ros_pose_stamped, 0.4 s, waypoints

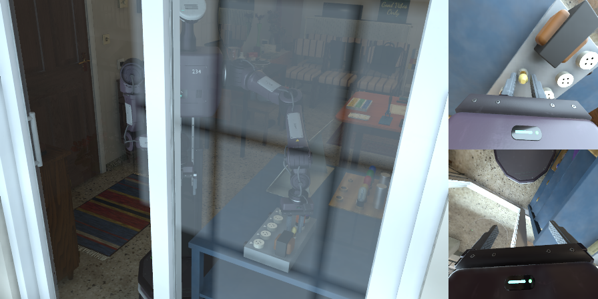R 373 -43 126, 0 0 -100, 0 100 0, 110. L 587 370 80, 0 0 -100, -3 -100 0, 30. Base. Camera 1848 -59 961, -91 12 -40, 11 99 3
right_pose: {position: {x: 0.3729, y: -0.0427, z: 0.1264}, orientation: {x: 0.000, y: -1.000, z: 0.001, w: 0.001}}
right_gripper: {position: 0.1100}
left_pose: {position: {x: 0.5870, y: 0.3697, z: 0.0796}, orientation: {x: 1.000, y: -0.014, z: 0.001, w: 0.001}}
left_gripper: {position: 0.0298}
base: {forward: 0.0000, left: 0.0000, turn_left: 0.000}

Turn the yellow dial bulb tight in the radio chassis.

right_pose: {position: {x: 0.3728, y: -0.0427, z: 0.1265}, orientation: {x: 0.000, y: -1.000, z: 0.000, w: 0.001}}
left_pose: {position: {x: 0.5869, y: 0.3699, z: 0.0798}, orientation: {x: 0.908, y: 0.419, z: 0.000, w: 0.003}}
